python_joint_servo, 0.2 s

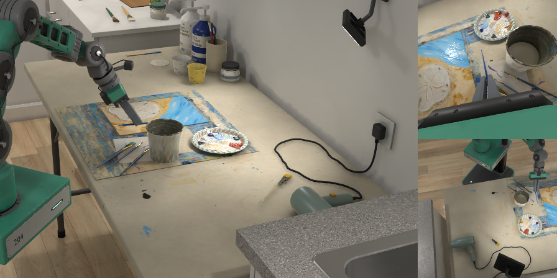R joints -94 20 25 83 30 31 35, 170 583 78, 41 32 -85, 62 -78 1, 6. Torso joints 407. Camera 1043 -1146 994, -31 84 -45, 93 36 4
arm.servo_j([-1.643, 0.342, 0.432, 1.442, 0.527, 0.534, 0.609])
arm.gripper.move(0.006)
torso.move(0.407)

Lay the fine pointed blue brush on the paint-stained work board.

arm.servo_j([-1.652, 0.440, 0.440, 1.372, 0.541, 0.511, 0.668])
arm.gripper.move(0.007)
